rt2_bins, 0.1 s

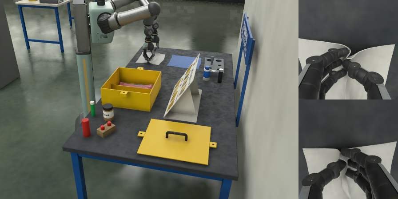R 409 -78 35, -1 -1 -100, -90 44 1, 1, tips 0 -13 143, 23 -4 145, 0 5 146, -23 -1 145. L 499 97 36, 0 0 -100, 90 -44 0, 0, tips 0 -2 143, 23 -8 146, 0 -19 146, -23 -8 145. Base. Camera -40 -2275 912, 18 85 -49, 98 -20 1

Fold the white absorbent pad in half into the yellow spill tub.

0 129 128 131 128 128 128 255 128 128 128 128 128 128 128 128 128 128 128 128 128 127 131 128 128 128 255 128 128 128 128 128 128 128 128 128 128 128 128 128 128 128
